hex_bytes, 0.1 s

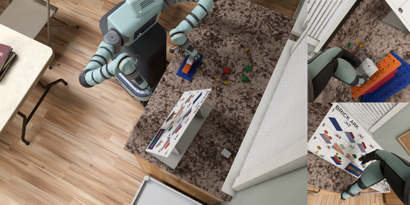R -125 1579 617, 0 100 0, 69 0 -73, 81, tips 13 -10 103, 18 89 104, 3 90 105. L 138 1765 872, 1 100 0, -90 1 43, 26, tips 13 -19 104, 18 -57 106, 3 -58 105. Base. Camera 1870, -4 95 32, 100 5 0

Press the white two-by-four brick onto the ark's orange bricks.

8008008008008008000008008008008008008008008008008218138428017FE819DC0800800800800800800800800800800800800
